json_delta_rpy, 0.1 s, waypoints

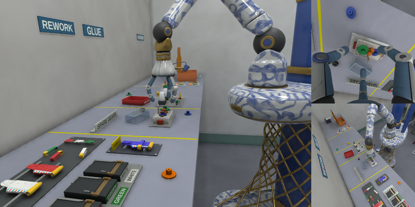R 463 -102 90, 1 0 -100, 67 74 0, 78, tips 0 -46 146, 41 24 146, -40 23 146. Base. Camera 746 699 282, -28 -93 -25, -95 30 -4

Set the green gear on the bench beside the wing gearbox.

{"arm": {"position": {"x": 0.0, "y": 0.0, "z": -8.0}, "rotation": {"roll": 0.1, "pitch": -0.1, "yaw": 0.9}, "grip": 0.41, "thumb": {"thumb_x": 0.0, "thumb_y": 11.0, "thumb_z": -9.0}, "index": {"index_x": -10.0, "index_y": -6.0, "index_z": -9.0}, "middle": {"middle_x": 10.0, "middle_y": -6.0, "middle_z": -10.0}}, "base": {"forward": 0.5, "left": 0.3, "turn_left": 0.0}}
